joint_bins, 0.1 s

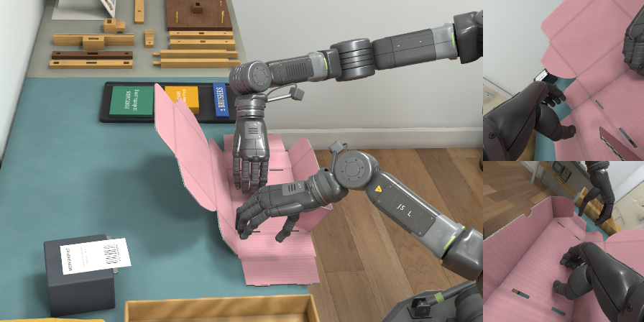R joints 78 16 -60 54 91 -76 -58, 614 -45 797, 0 1 -100, 4 100 1, 37, tips 16 23 123, 21 74 125, 4 76 125, -12 78 122, -27 80 109. L joints 64 40 -54 100 31 -64 44, 638 180 842, 28 -5 -96, -95 13 -29, 57, tips 15 -11 125, 21 -83 125, 4 -83 125, -12 -84 121, -28 -86 109. Torso joints 192. Base. Camera 868 1265 1722, -14 -82 -55, -99 13 5

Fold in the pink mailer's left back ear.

128 128 128 128 128 128 128 117 128 128 128 128 128 128 128 128 128 128 128 128 128 128 128 133 122 128 112 131 127 123 152 128 128 128 128 128 128 128 128 128 128 128 128 128 128 128 128 128 128 128
